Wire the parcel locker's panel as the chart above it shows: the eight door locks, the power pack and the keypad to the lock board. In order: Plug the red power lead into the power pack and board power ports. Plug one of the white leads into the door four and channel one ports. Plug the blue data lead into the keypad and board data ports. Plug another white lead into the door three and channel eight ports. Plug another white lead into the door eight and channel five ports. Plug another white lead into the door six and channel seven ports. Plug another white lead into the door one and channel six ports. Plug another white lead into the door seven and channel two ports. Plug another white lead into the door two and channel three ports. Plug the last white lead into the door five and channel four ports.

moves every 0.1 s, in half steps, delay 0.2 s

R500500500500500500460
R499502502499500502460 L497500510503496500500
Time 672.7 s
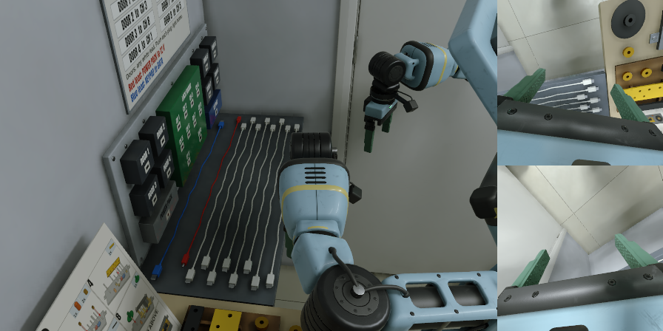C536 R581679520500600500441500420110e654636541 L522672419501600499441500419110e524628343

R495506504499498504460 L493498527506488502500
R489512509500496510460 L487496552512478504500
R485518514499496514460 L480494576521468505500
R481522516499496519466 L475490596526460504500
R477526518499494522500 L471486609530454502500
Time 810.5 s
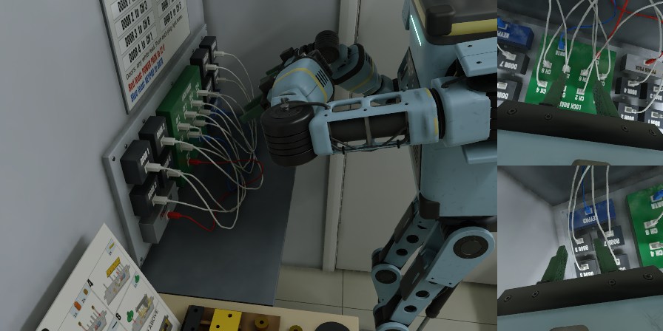C536 R505653573421554530465500406045e609671565 L490649506421560516481501402045e513610426

L499518433500498510500e502508440
L498512454
L499506477
L500504493499500502500
L500500500
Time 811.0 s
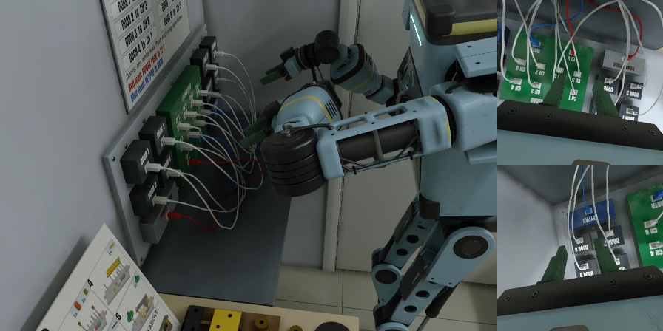C536 R505653573421554530465500406045e609671565 L490654488417554515482500402045e513612407

L500500500500500500500
hold
hold
hold
hold
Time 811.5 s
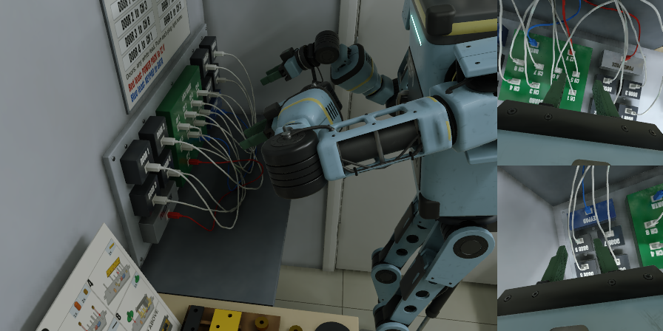C536 R505653573421554530465500406045e609671565 L490654487417554516482500402045e513613405

hold
hold
hold
hold
hold
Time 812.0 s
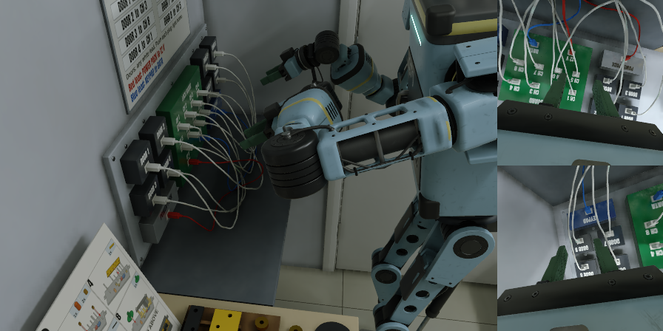C536 R505653573421554530465500406045e609671565 L490654487417554515482500402045e513613405

done
